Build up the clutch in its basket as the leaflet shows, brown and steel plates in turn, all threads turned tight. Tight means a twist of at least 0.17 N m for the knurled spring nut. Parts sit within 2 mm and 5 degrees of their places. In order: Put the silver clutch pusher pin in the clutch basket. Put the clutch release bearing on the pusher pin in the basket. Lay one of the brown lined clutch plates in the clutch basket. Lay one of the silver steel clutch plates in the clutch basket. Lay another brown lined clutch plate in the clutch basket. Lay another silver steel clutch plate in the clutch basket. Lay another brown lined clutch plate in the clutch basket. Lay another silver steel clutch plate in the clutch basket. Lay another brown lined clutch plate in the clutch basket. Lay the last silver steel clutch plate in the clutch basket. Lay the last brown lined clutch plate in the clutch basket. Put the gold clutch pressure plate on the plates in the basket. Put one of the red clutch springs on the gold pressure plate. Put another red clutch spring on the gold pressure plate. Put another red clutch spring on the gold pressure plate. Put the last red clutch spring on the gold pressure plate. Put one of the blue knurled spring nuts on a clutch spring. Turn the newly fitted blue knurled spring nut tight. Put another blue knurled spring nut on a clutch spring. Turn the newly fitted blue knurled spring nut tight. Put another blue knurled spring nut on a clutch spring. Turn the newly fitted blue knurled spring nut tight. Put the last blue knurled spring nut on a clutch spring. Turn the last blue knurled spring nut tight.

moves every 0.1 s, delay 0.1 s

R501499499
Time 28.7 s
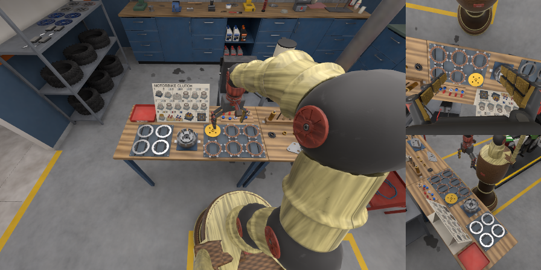C556 R529650366500600499402500480132e539533273

B502501498
B508504493
B517508486
B526511479
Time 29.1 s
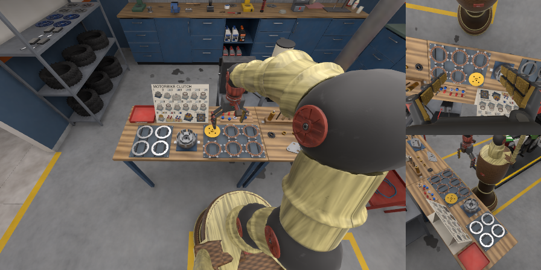C556 R529650367500600500402500480132e539533274

B532514474
B537517470
B540518467
R501497497 B541518466
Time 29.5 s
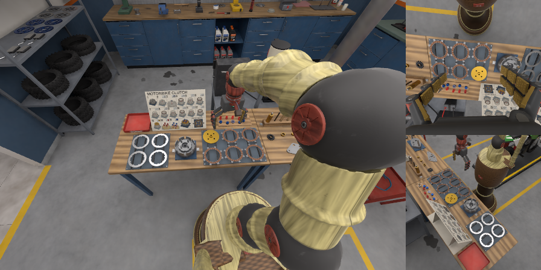C556 R529651366500600499402500480132e540533272

B540517468
B536516471
B531513475
B523510481
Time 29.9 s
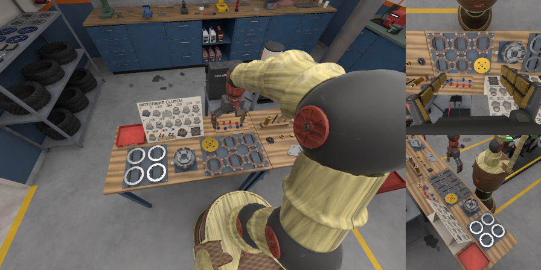C556 R530650365500600499402500480132e541533271

B515507488
hold
hold
hold
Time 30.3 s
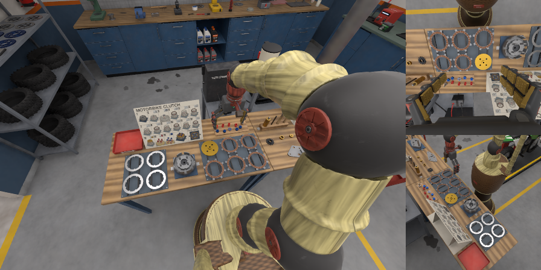C556 R530650365500600499402500480132e540533271

hold
hold
R505503509500500500460
R512507516500500500460
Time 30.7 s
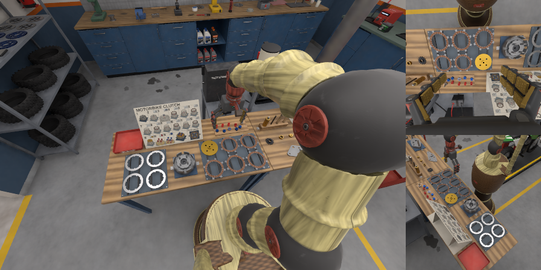C556 R529650366500600499402500480132e539533274

R521513527500500500460
R527517537
R530520543
R530521544501500500460
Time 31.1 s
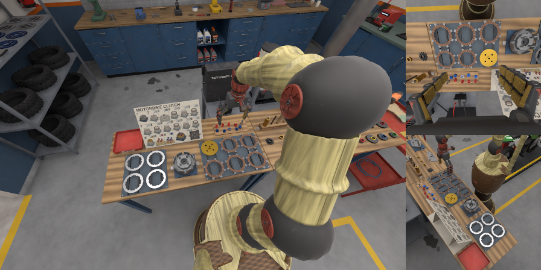C556 R538657379500600498402499480124e540536285

R530521543502500500460
R530520542502500499460
R530519542502500499460
R530520543502500499460
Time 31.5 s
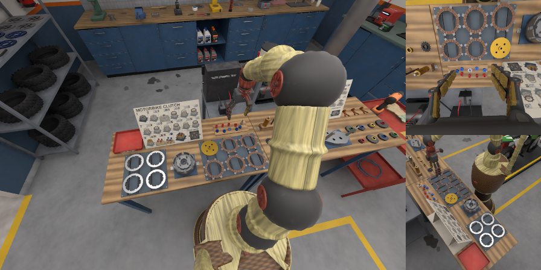C556 R550666396500600498402499480088e544544303

R530520544502500499460
R529521544501500499460
R528522543501500500460
R527526541502500500463
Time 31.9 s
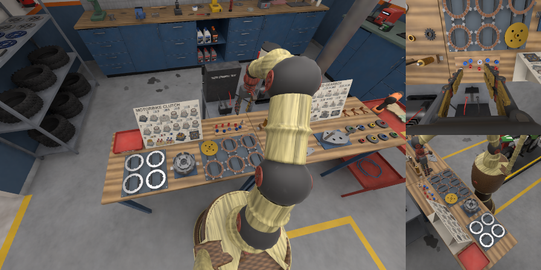C556 R562675414500600498402499480051e549555320

R525531537
R522537533
R517544526
R513547521
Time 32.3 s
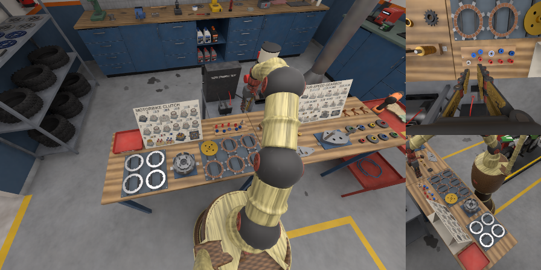C556 R571690429499600499402499480019e555570335

R508546513
R504540507
R501530502
R500519500
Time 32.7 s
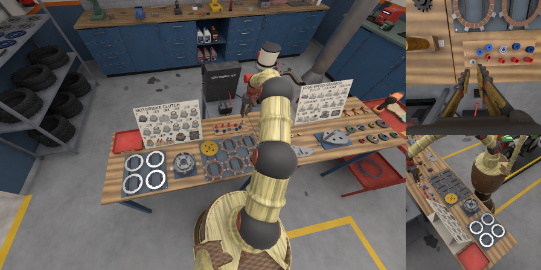C556 R575709434499600499402499480019e558584344

R499508499
R499501499
R499498499
hold
hold
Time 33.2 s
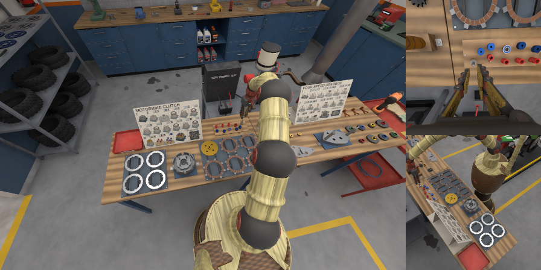C556 R575713435500600500402500480019e559587346

hold
R499497498
R499496498
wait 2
R499498498
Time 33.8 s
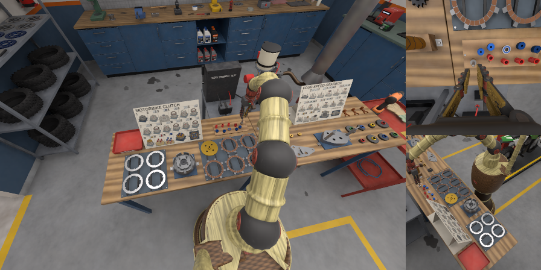C556 R575712434500600500402500480019e559587346

hold
R499501498
R499507497
R499514496
R500518497
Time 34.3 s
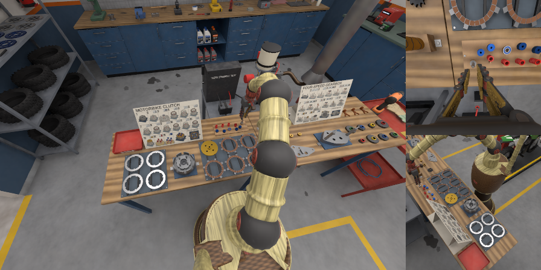C556 R575715434500600500402500480019e559587346

R500518498
R499514498
R499507498
R499501499
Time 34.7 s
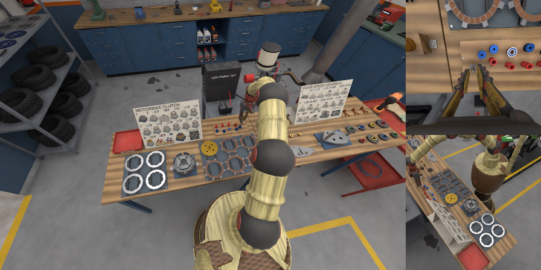C556 R575722433500600500402500480019e559592348

hold
hold
R499499499500500500481
hold
hold
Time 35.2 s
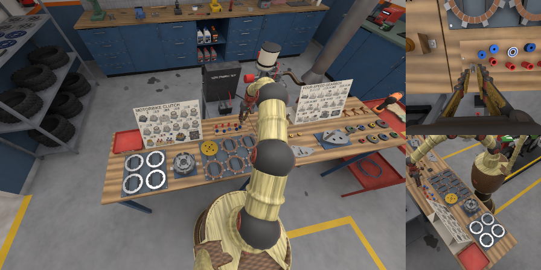C556 R575723434500600500402500480019e559592348

hold
R500497498
hold
hold
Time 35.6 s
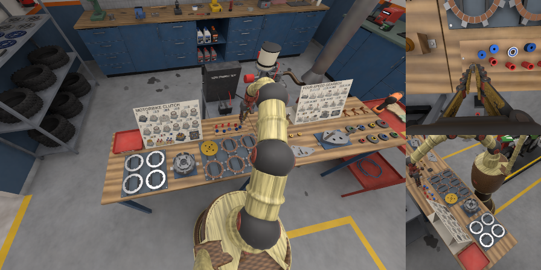C556 R575723433500600500402500480010e559592348

hold
hold
hold
R499494499
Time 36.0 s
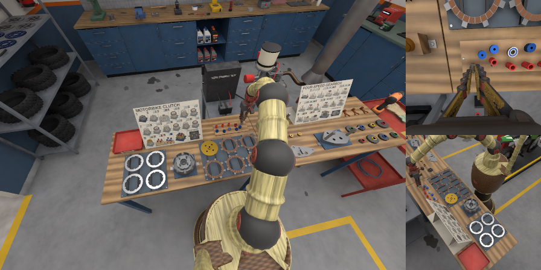C556 R575723433500600500402500480008e559592348

R499485499
R496472496
R490459490500501500500
R480457482500502500500
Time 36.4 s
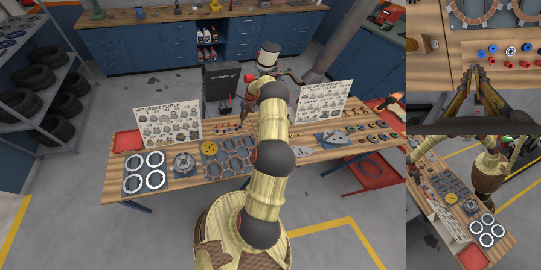C556 R574718433500600500402500480008e559589346

R467469472499504500500
R458483464499506500500
R455490462499508500500
R455489462499508500500
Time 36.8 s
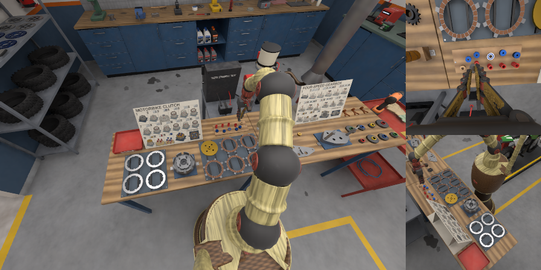C556 R563705423500600501401500486008e552574338

R455490461499509501500
R455490462499509501500
R456490461499510501500
R456489462499510501500
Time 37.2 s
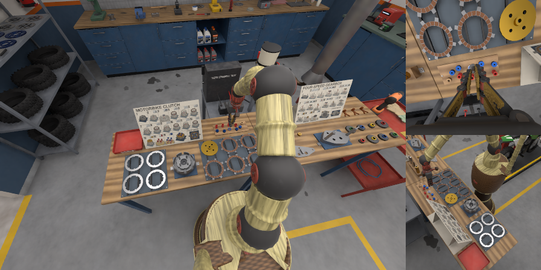C556 R545702408500600500400500498008e543564327

R455490461499511501500
R455490461499511501500
R456490462499511501500
R456490462499510501500
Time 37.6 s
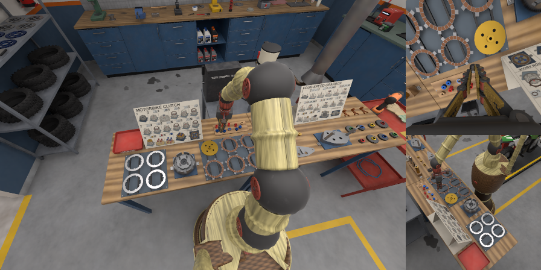C556 R527698393500600500401500513008e535556317

R456490462499510501500
R456490462500511501500
R456490462500511501500
R456490461499510501500
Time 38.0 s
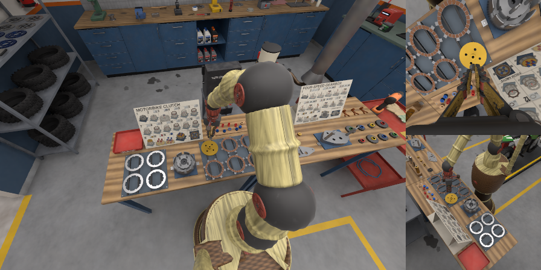C556 R509694378501600501404500528008e528550306

R457490461499509501500
R457491462499509501500
R457492462499509501500
R456494462499508501500
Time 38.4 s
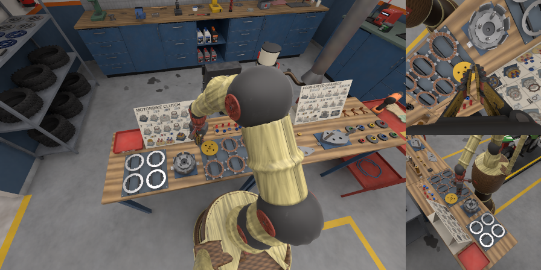C556 R491691362501600501409500541008e522546296

R456497462499507501500
R460505465499506501500
R471519474499504502500
R484528485
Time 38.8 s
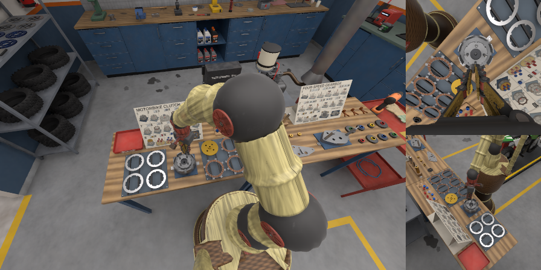C556 R473691348501600501414501550008e515545290

R494526494
R499517499
hold
hold
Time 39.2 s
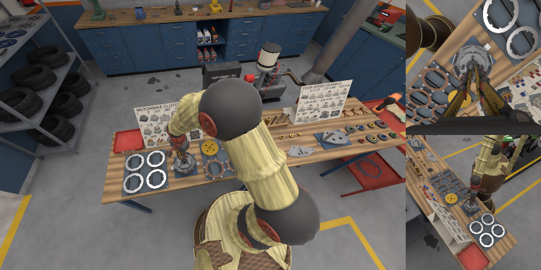C556 R469701344500600500414500551008e510549293

hold
R501499499
hold
hold
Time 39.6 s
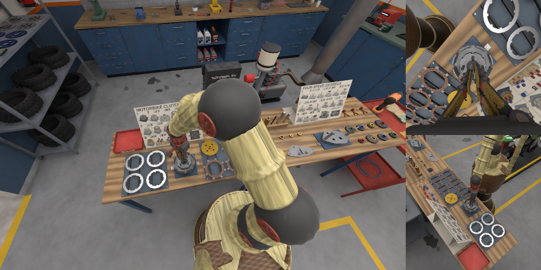C556 R468701344500600500414500551008e510549294

R502499500
R503499500
R503499500
hold
